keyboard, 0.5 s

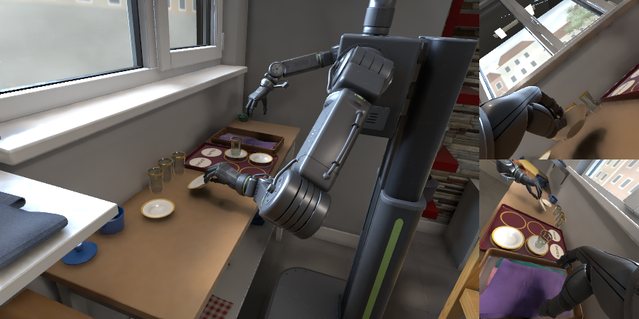R 97 363 1247, 0 100 0, -82 0 -58, 70, tips 13 -2 105, 20 80 106, 6 81 105, -8 34 55, -18 33 50. L -64 448 794, -67 61 42, 52 79 -32, 0, tips 14 -37 102, 17 -47 105, 2 -46 105, -10 -46 102, -23 -43 92. Base. Camera 514, 2 43 90, 100 -5 0

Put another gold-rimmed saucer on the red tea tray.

R> x1 L> d19 r3 w49 e4 thumb -1 1 0 index 1 0 -1 middle 0 0 -1
